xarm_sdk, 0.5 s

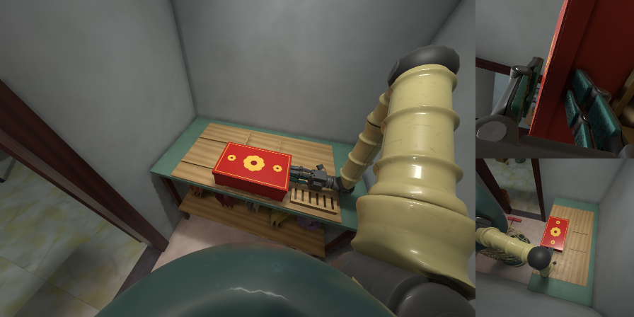R 531 -403 110, 53 85 0, 0 0 -100, 41. Base. Head -14 47. Camera 128 -21 732, 67 -17 -73, -25 -97 0
arm.set_servo_cartesian([531.1, -402.7, 110.1, -90.2, 0.2, -32.1])
arm.set_gripper_position(307)
base.move(0.0, 0.0, 0.0)
head.move(-14.3, 46.6)

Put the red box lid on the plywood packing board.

arm.set_servo_cartesian([531.7, -402.3, 110.0, -90.2, 0.2, -32.1])
arm.set_gripper_position(4)
base.move(-0.1, 0.0, 0.0)
head.move(-14.1, 46.6)
